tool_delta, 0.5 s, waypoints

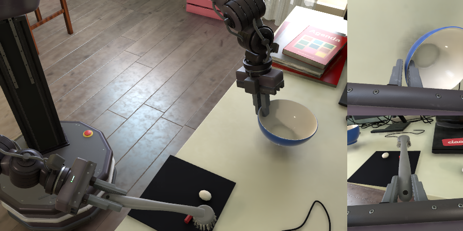R -121 655 409, 93 31 -18, -21 7 -98, 24. L 237 628 667, 21 96 -19, 71 -29 -65, 10. Camera 1474, 0 70 72, 100 0 0

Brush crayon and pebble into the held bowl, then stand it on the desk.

R500500500500500500476 L489492496499498505491
